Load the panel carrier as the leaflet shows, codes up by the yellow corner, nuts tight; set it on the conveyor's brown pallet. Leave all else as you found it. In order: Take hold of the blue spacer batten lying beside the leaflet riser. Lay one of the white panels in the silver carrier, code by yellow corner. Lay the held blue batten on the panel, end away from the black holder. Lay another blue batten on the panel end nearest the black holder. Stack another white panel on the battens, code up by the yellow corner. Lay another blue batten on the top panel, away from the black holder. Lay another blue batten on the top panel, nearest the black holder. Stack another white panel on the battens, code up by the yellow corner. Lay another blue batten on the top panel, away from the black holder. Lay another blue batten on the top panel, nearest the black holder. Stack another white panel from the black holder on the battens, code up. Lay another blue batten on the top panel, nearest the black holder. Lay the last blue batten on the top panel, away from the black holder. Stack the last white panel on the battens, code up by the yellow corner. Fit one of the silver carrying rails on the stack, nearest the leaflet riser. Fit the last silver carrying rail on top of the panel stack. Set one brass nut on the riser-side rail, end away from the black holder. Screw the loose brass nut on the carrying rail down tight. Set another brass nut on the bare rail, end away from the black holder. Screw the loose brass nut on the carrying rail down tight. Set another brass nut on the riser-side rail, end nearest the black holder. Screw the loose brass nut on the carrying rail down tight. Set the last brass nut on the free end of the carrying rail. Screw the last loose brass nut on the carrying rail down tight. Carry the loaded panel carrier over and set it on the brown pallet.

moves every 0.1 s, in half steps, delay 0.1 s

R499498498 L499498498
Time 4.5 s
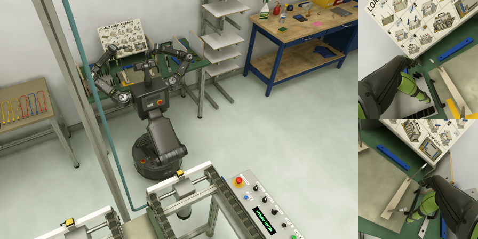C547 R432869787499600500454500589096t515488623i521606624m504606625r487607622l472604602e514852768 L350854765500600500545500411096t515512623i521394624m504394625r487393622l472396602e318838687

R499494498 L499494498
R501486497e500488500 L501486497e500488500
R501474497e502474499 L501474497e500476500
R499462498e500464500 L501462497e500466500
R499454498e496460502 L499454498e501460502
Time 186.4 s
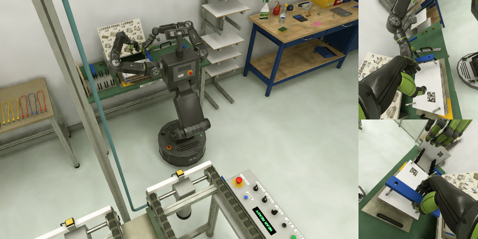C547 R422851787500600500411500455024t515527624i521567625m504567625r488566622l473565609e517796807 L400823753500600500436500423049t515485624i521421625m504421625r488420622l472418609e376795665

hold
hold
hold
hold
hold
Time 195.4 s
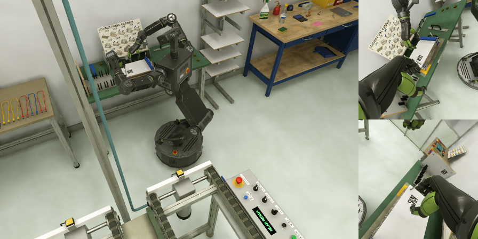C547 R400842759500600498410499456050t515514624i521579625m504580625r488580622l472582610e487776811 L381823691500600500485500401049t515485624i521421625m504421625r488420622l472418609e405795603

R564498593497554499500e591488521
R564498593497554499500e588518535
R563500595497554499500e585542543
R563500595497552499500e582556542
R562498593497554499500e578562537
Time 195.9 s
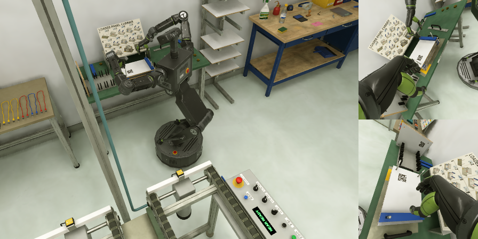C547 R417842784499600494400499505050t515514624i521579625m504580625r488580622l472582610e512782820 L381823691500600500485500401049t515485624i521421625m504421625r488420622l472418609e405795603

R562498593497554499500e572564529
R563498595497554499500e571560520
R565498594497554499500
R564498593497554499500
R565500594497554499500e553552502
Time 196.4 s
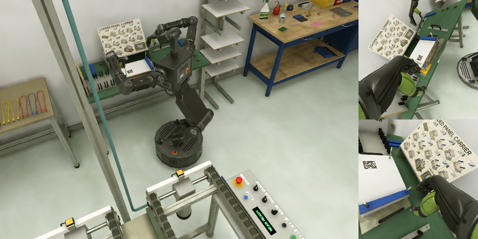C547 R433842809494600492415499553050t515514624i521579625m504580625r488580622l472582610e532797825 L381823691500600500485500401049t515485624i521421625m504421625r488420622l472418609e405795603

R565500594500554500500
R565498594500554500500
R563498595498556501500
R562498593498556501500
R564498593500554500500
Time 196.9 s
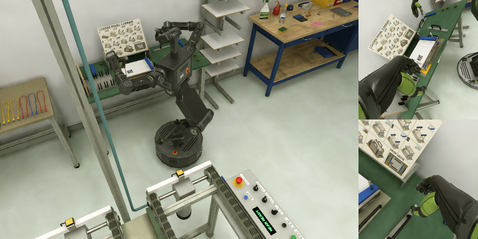C547 R450842834489599494452500588050t515514624i521579625m504580625r488580622l472582610e543810824 L381823691500600500485500401049t515485624i521421625m504421625r488420622l472418609e405795603

R564498593500554500500
R564498593500556500500
R564500593500554500500
R563500591501554502500
R563498591501554502500
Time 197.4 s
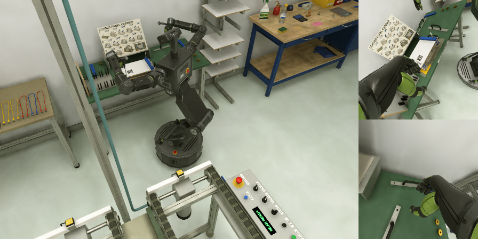C547 R466843860485599500500500600050t515514624i521579625m504580625r488580622l472582610e547815823 L381823691500600500485500401049t515485624i521421625m504421625r488420622l472418609e405795603

R563498591501554502500
R563498589501554502500
R563498589503554501500
R561498590503554501500e475474508
R561498590503556501500
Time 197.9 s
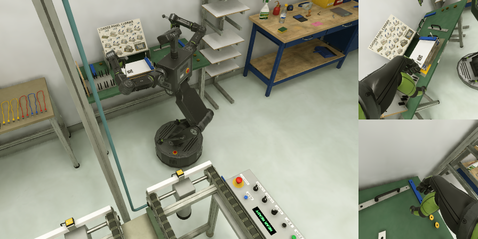C547 R483843885484598508549501587050t515514624i521579625m504580625r488580622l472582610e544813825 L381823691500600500485500401049t515485624i521421625m504421625r488420622l472418609e405795603

R561496590503554501500
R560502588503554501500
R556510583504552500500
R542544560504538498500
R523580536502522499500
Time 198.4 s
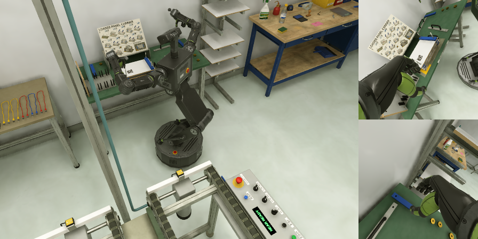C547 R498845909489598517584500554050t515514624i521579625m504580625r488580622l472582610e531808828 L381823691500600500485500401049t515485624i521421625m504421625r488420622l472418609e405795603

R511600515
R503604503
R501604497
R500600496
R500584496
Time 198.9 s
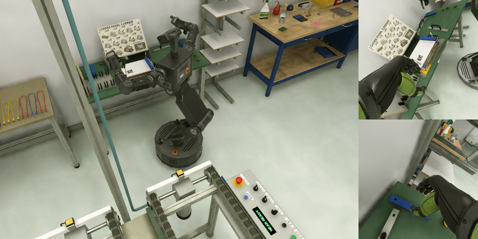C547 R500873912490598518588500548050t515514624i521579625m504580625r488580622l472582610e529817830 L381823691500600500485500401049t515485624i521421625m504421625r488420622l472418609e405795603

R501564497
R501534497
hold
hold
R501496497
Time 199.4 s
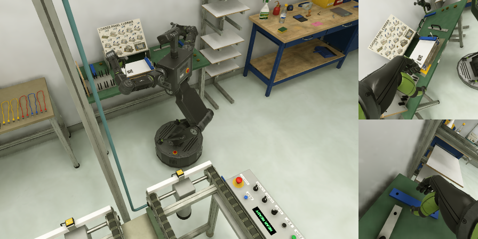C547 R501885912490598518588500548050t515514624i521579625m504580625r488580622l472582610e527820830 L381823691500600500485500401049t515485624i521421625m504421625r488420622l472418609e405795603

R501500497r500498500l500498500
R504512490500502500500t500507500i500497500m500498500
R509526481500504500500t500502500i500498500
R510528483t500510500i500495500m500497500
R507524491t500499500i501500500m500499500
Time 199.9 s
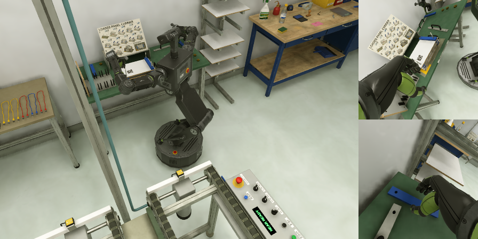C547 R502890910490598518588500547045t515518624i521577625m504578625r488578622l472580610e529821830 L381823691500600500485500401049t515485624i521421625m504421625r488420622l472418609e405795603

R504522494
R501522497i500502500
R499520498
R499518498
R501512497
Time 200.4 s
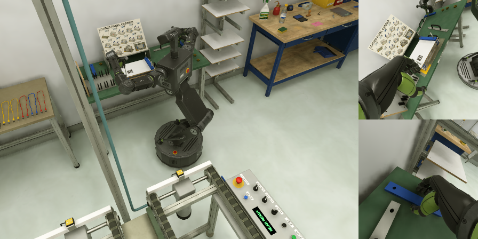C547 R502896909490598518588500547045t515517624i521577625m504577625r488578622l472580610e528823830 L381823691500600500485500401049t515485624i521421625m504421625r488420622l472418609e405795603

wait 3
Rm499500500
R499496498
R497496497
hold
hold
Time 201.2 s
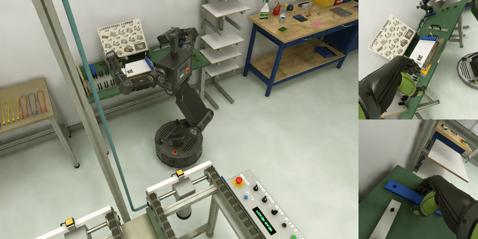C547 R502897909490598518588500547045t515517624i521577625m503577625r488578622l472580610e527823830 L381823691500600500485500401049t515485624i521421625m504421625r488420622l472418609e405795603

hold
Rt500511500i500489500m501488500r500488500l500490500
hold
Rt500511500i500489500m500489500r500489500l500490499
Rt500509498i500496499m500498499l500494499
Rt502525491i500489496m500495497r500496499
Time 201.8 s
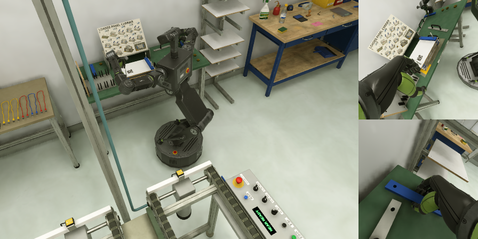C547 R502897909490598518588500547027t515525625i521567625m504567626r488566622l472569609e527823830 L381823691500600500485500401049t515485624i521421625m504421625r488420622l472418609e405795603

Rt504540482i499481493m500491496r500494498
Rt504540481i499478492m500489495r500493498
Rt504539481i499475491m501487495l500498500
R501496497t503539481m501486495
Rt502536483i500476492m501487496r501494498
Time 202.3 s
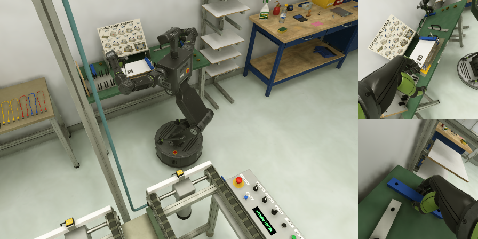C547 R502898909490598518588500547023t517529623i519568625m504567625r487565622l472566609e527823830 L381823691500600500485500401049t515485624i521421625m504421625r488420622l472418609e405795603

Rt500534485i501478493m501489496
R498482496500498500500t499530488i501480494m501490497r501496499
R494456492500496500500t499528490i501482495m501491497
R483438479500488500500t498526490i500483495m500492497
R469434461500478500500t498524491i500485495r500496499
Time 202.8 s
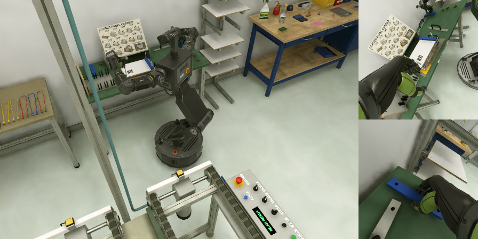C547 R501892908490598518587500549024t517528624i521567625m504566625r488565622l472565609e531821830 L381823692500600500485500401049t515485624i521421625m504421625r488420622l472418609e405795603

R454434446500470500500t498522492i500487496m500493497
R445436436500464500500t498521493m500494498
R440438434500460500500i500488497
R440438434500460500500t498523493
R440438434500460500500t499524492i499487496
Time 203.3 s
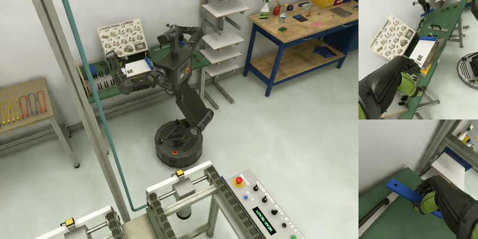C547 R487875892485598514567500574024t516527624i521567625m504566625r487565622l472565609e543820826 L381823691500600500485500401049t515485624i521421625m504421625r488420622l472418609e405795603

R438438433498460501500
R438438433498458501500
R438438433500458500500t499525491m501493497
R438438433500460500500t500526491i500486496e496486500
R438436433498460501500r501495498e490476502
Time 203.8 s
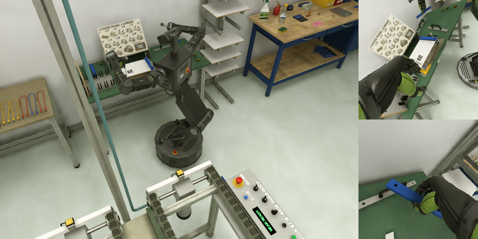C547 R470859874481598508535499594024t515527624i521567625m504566625r487565622l472565609e544818825 L381823691500600500485500401049t515485624i521421625m504421625r488420622l472418609e405795603

R438440433498458501500t500527491
R436446429500456500500
R433460426500456500500
R429472423499454503500
R427484422498452501500
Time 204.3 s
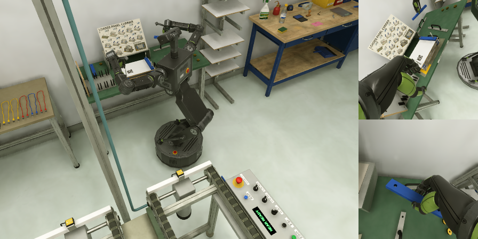C547 R453846855480598500495499600024t515527624i521567625m504566625r488565622l472565609e539813827 L381823691500600500485500401049t515485624i521421625m504421625r488420622l472418609e405795603

R426490420500450500500t499525491i499487496m500493498r500496499
R426494420500452500500e466476507
R426494420501452502500
R427490422501452502500
R426492420498452501500
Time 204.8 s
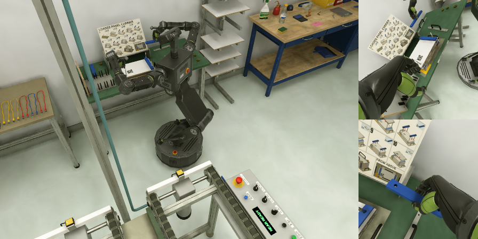C547 R432844833482598491451499587024t515527624i520567625m504566625r487565622l472565609e528807829 L381823691500600500485500401049t515485624i521421625m504421625r488420622l472418609e405795603

R427492422498452501500e445476503
R429492421501452502500
R429492421501452502500
R426494420498452501500
R427496422498452501500e426486494
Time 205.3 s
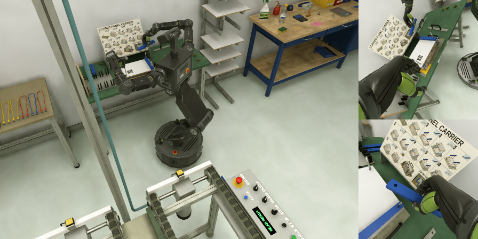C547 R412842811489598484417500556024t515527624i520567625m504566625r487565622l472565609e510802829 L381823691500600500485500401049t515485624i521421625m504421625r488420622l472418609e405795603

R427496422501452502500e422488489
R427496422501452502500e419496486
R428498419499452503500e414504481
R427498422499452503500e412508476
R427498422501452502500e407512469
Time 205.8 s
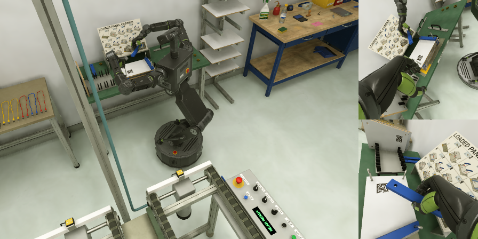C547 R392842789497598480401500513024t515527624i520567625m504566625r487565622l472565609e487801824 L381823691500600500485500401049t515485624i521421625m504421625r488420622l472418609e405795603

R427496422501452502500e402516461
R429498421501452502500
R431504422500454500500
R432512424500456500500
R448524441499464503500
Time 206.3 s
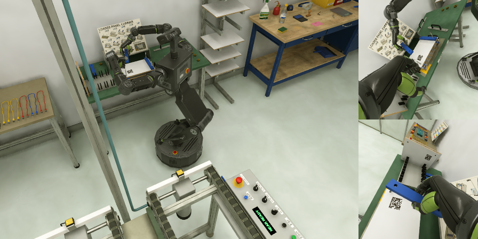C547 R372843767507598480405500468024t515527624i520567625m504566625r487565622l472565609e459807810 L381823691500600500485500401049t515485624i521421625m504421625r488420622l472418609e405795603

R471540467499478503500
R491538489501492502500
R500518500501498502500e496504495
hold
hold
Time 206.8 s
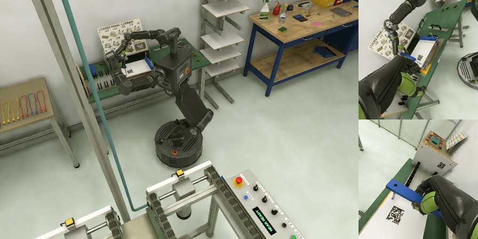C547 R366851761509598481411500455024t515527624i520567625m504566625r487565622l472565609e454812805 L381823691500600500485500401049t515485624i521421625m504421625r488420622l472418609e405795603

hold
hold
hold
R505498502
hold
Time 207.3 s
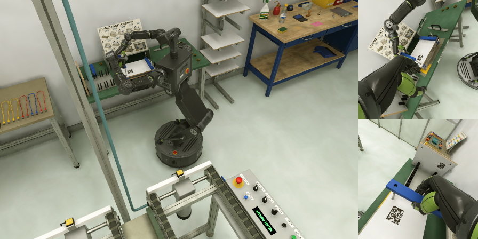C547 R366850761509598481411499455024t515527624i520567625m504566625r487565622l472565609e454812805 L381823691500600500485500401049t515485624i521421625m504421625r488420622l472418609e405795603

R505498502
hold
hold
R503500501
R503504503500498500500
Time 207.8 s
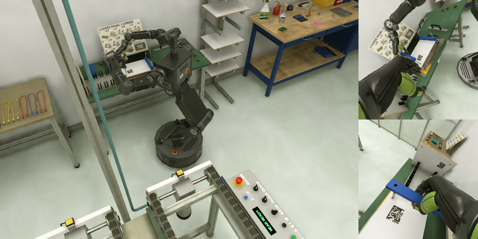C547 R366851761509598481411499455024t515527624i520567625m504566625r487565622l472565609e454812805 L381823691500600500485500401049t515485624i521421625m504421625r488420622l472418609e405795603

R504506505500496500500
R504508505
R503508503
R503508501
R504508500
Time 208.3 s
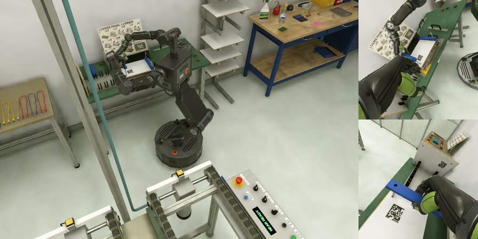C547 R366853762509598481412500453024t515527624i520567625m504566625r487565622l472565609e454814806 L381823691500600500485500401049t515485624i521421625m504421625r488420622l472418609e405795603

R504508500t499524492m500494498r501495498
R504504500
hold
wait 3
R505500502497498503500
R505504502497498508500
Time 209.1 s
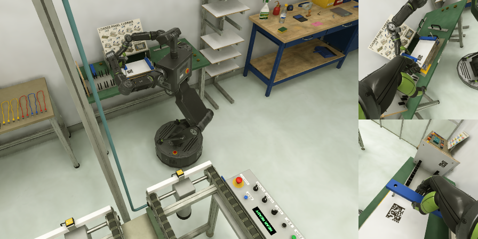C547 R366855762509598481412499453024t515527624i520567625m504566625r488565621l472565609e455815807 L381823691500600500485500401049t515485624i521421625m504421625r488420622l472418609e405795603

R505512502
R505518502
R504524500
R504524500
R504514500
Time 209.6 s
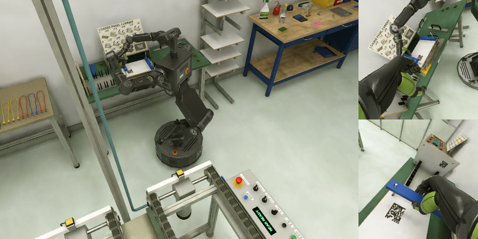C547 R366860762506598480412496453024t515527624i520567625m504567625r488565621l472565609e456819808 L381823691500600500485500401049t515485624i521421625m504421625r488420622l472418609e405795603

hold
hold
R503510501503500497500
R500522500503500492500
R500532500
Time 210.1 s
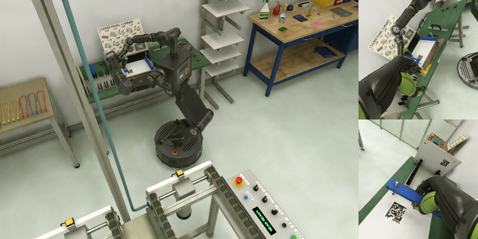C547 R366863762508598481412498453024t515527624i520567625m504567625r488565621l472565609e454820807 L381823691500600500485500401049t515485624i521421625m504421625r488420622l472418609e405795603

R503534501501500497500r500496499l501499500
R503534501
R503532501e497512497
R504528498
R504518498501500502500
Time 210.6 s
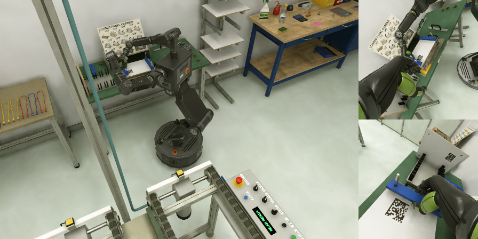C547 R366873762511598482412501453024t515527624i520567625m504567625r487566622l473564609e454824806 L381823691500600500485500401049t515485624i521421625m504421625r488420622l472418609e405795603

R504510500
R503500501
hold
hold
R503500501t499513496i500493498m500497499r500498499 Lt500488500i500512500m500512500r500512500l500512500
Rt500501500i500499500m500499500r500499500 Lt501494500i499503500m500501500r500506500l500506500
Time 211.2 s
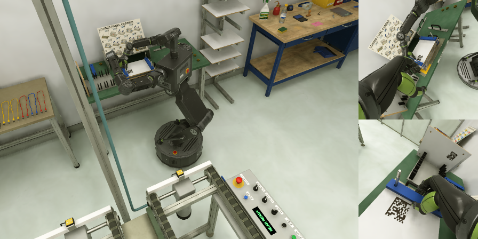C547 R366875762510598482412500453024t515527624i520567625m504567625r487566622l473564609e454825806 L381823691500600500485500401049t515485624i521421625m504421625r488421622l472419609e405795603

Rt500498500i500502500m500502500r500502500l500502500 Lt502480496i499510498m500505499r500506500l500505500
Rt500496500i500504500m500504500r500504500l500505500 Lt500497500i500505500m500505500r500504500l500504500
Rt500490500i500511500m500511500r500511500l500513500 Lt499499500i500504500m500504500
Rt500488500i500512500m500515500r500513500l500515500 Lt499504502i500501501m500504501
Rt500492500i501507500m501514500r500508500 Lt500491498i500505499m500502499
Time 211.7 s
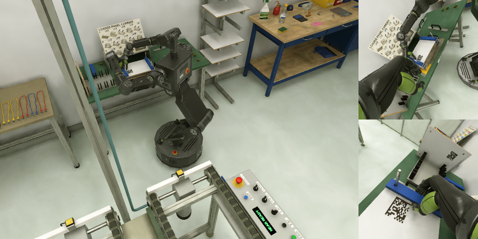C547 R366875762510598482412500453039t515519624i520575625m504573625r487573622l473573609e454825806 L381823691500600500485500401027t515474624i521432625m504430625r488431622l472430609e405795603

Rm501506500r500504500 Lt502476493i500512497m500506498
Rm500499500 Lt500502500i500499500m500501500
Rm500496500 Li500495501
R503484501 L491500495
R503464501 L470506484498502501500
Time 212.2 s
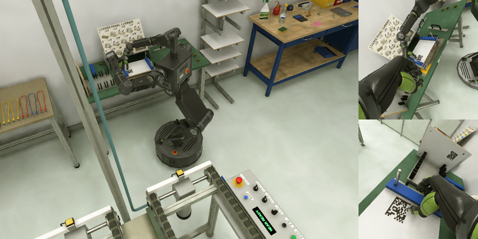C547 R366875762510598482412500453051t515514624i521579625m504580625r487580622l473581609e454825806 L380823691500600500485500401022t515471623i521434625m504433625r488432622l472430609e405795603

R505446502 L450512473494504502500
R510434504 L436516466494506502500
R528428515e520456518 L434516467494506500500
R550428527503498501500e540454533 L442514470494504500500
R569434536503498503500 L461508479494504502500
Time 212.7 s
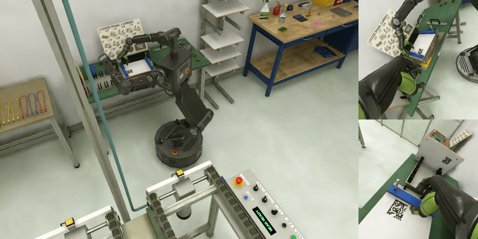C547 R370859764510598483412500453050t515514624i521579625m504579625r487580622l473581609e459815811 L364827683500600496481496402026t515474624i521433625m504433625r488432622l472430609e402795606

R580440543503500503500
R581444544505500502500
R581446544505498502500
R580446543505498502500e570476534 L502498499
R580446543e575474530
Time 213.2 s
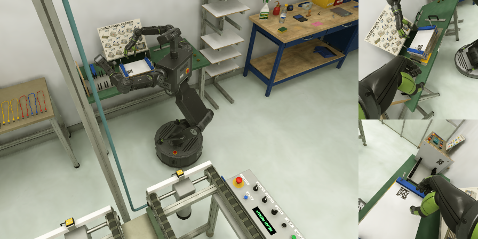C547 R391844775507599487412500452050t515514624i521579625m504579625r487580622l473581609e479808823 L361828681499600494480494402026t515474624i521433625m504433625r488432622l472430609e402795606

R581448544503498501500
R582452546505498502500
R583456550507498501500
R587462553508498503500
R586470556508498503500
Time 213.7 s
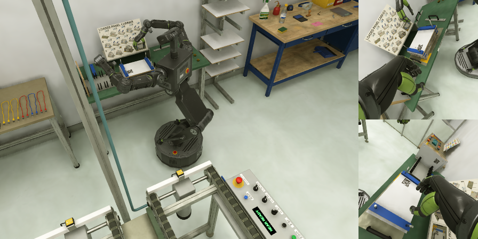C547 R412832788504600492413500451050t515514624i521579625m504579625r487580622l473581609e501806829 L361828681499600494480494402026t515474624i521433625m504433625r488432622l472430609e402795606

R586472556508498503500e581504508
R587476553506496504500e581506503
R590476550506496504500
R593480537505498502500
R597484521504498500500
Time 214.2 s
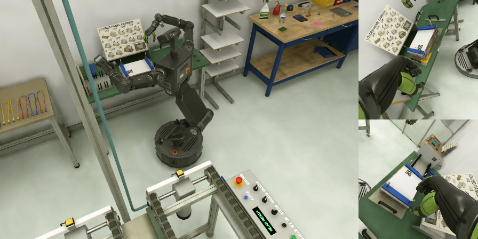C547 R435825803500600499414499449050t515514624i521579625m504579625r487580622l473581609e524809830 L361828681499600494480494402026t515474624i521433625m504433625r488432622l472430609e402794606

R594488509
R582490501
R558494498
R527496497
hold
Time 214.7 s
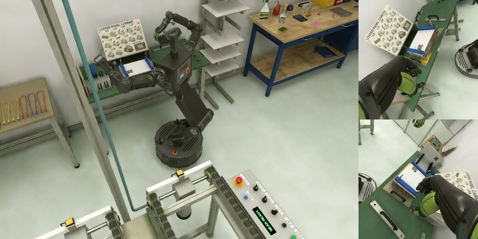C547 R456823804499600500415499448050t515514624i521579625m504579625r487580622l473581609e538813827 L361828681499600494480494402026t515474624i521433625m504433625r488432622l472430609e402794607

hold
hold
hold
hold
L504496498
hold
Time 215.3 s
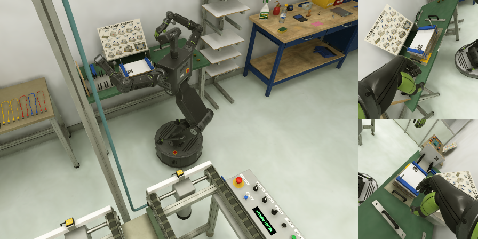C547 R455823804500600500415500448050t515514624i521579625m504579625r487580622l473581609e538813827 L361828681499600494480494402026t515474624i521433625m504433625r488432622l472430609e402794607

hold
hold
B500502498
B498508490
B496517478
B495527466
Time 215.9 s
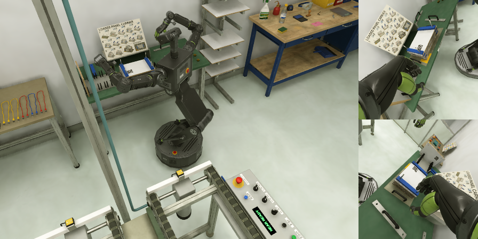C547 R457823804500600500414500450050t515514624i521579625m504579625r487580622l473581609e541813822 L360828682499600494478494403026t515474624i521433625m504433625r488432622l472430609e397794606

B494536456
B492544447
B491550439
B491555432
B491559427
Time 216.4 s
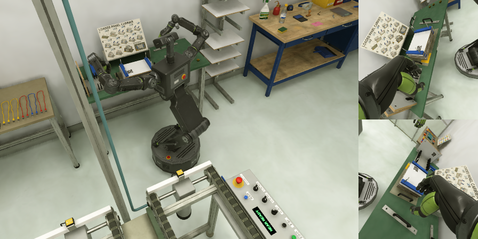C547 R467823787500600500406500467050t515514624i521579625m504579625r487580622l473581609e553813787 L348828686498600495460494409026t515474624i521433625m504433625r488432622l472430609e368794605

B491561424
B491563422
B491563422
B491561424
B491558428
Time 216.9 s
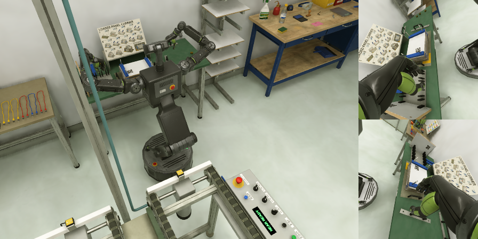C547 R476823760500600500400500496050t515514624i521579625m504579625r487580622l473581609e559813735 L333828698496600496435494424026t515474624i521433625m504433625r488432622l472430609e329794615

B491553434
B492548441
B493541449
B494534458
B495525469
